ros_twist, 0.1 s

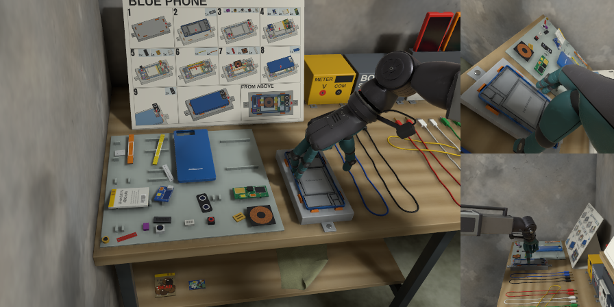R 634 -299 52, -3 -7 -100, 91 40 -5, 90, tips 15 -5 122, 24 99 120, 6 100 123, -8 31 78, -18 33 70. Base. Camera 694 330 588, 15 -75 -65, -97 -25 6

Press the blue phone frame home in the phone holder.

twist: {linear: {x: -0.120, y: -0.051, z: -0.005}, angular: {x: -0.16, y: 0.29, z: 0.00}}
gripper: {position: 0.090}
thumb: {thumb_x: 0.000, thumb_y: 0.000, thumb_z: 0.000}
index: {index_x: 0.000, index_y: 0.000, index_z: 0.000}
middle: {middle_x: 0.000, middle_y: 0.000, middle_z: 0.000}
ring: {ring_x: 0.000, ring_y: 0.000, ring_z: 0.000}
little: {little_x: 0.000, little_y: 0.000, little_z: 0.000}
cmd_vel: {linear: {x: 0.000, y: 0.000}, angular: {z: 0.00}}
